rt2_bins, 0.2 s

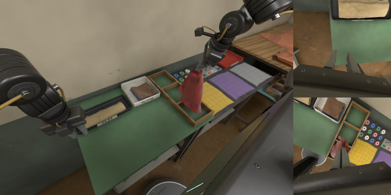R 404 -315 284, 29 0 -96, 56 -81 17, 2. L 475 217 169, -1 -13 -99, -29 -95 12, 30. Base. Camera 161 175 615, 52 -43 -74, -60 -80 5

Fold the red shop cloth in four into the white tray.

0 132 132 152 136 119 105 250 125 144 126 127 126 126 186 128 128 128
